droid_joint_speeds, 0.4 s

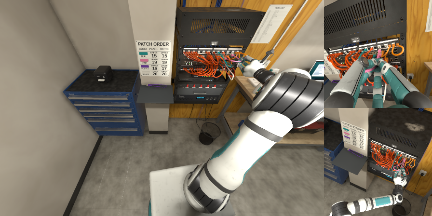R joints 53 21 95 108 58 36, 635 -436 1325, 100 1 2, 2 -40 -92, 1, tips 0 -11 147, 6 -4 150, 3 5 150, -6 6 151, -11 -2 146. Torso joints 675. Base. Camera 21 173 1622, 68 -10 -73, -15 -99 0

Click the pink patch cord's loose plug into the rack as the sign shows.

[-0.03, 0.26, -0.27, 0.01, 0.18, -0.12, 0.65, 0.000, 0.000, 0.000, 0.000, 0.000, 0.000, 0.000, 0.000, 0.000, 0.000, 0.000, 0.000, 0.000, 0.000, 0.000, 0.000, 0.000, 0.000, 0.000]
